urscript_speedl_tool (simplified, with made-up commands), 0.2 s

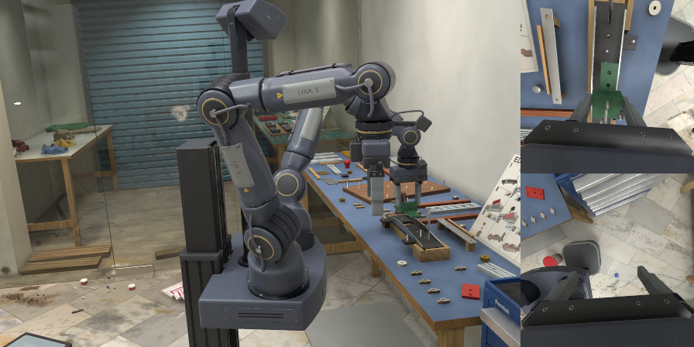R 202 286 906, 0 100 0, -15 0 -99, 110. L 457 509 1561, 0 100 0, -99 0 -11, 55. Base. Camera 1499, -1 24 97, 100 6 0

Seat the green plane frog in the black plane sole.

right: speedl(in_tool([-0.001, 0.002, 0.000, 0.00, 0.00, 0.00]), a=5)
right: rq_move(0)
left: speedl(in_tool([0.124, -0.025, 0.001, 0.00, 0.00, 0.00]), a=5)
left: rq_move(151)
set_base([0.000, 0.000, 0.00])
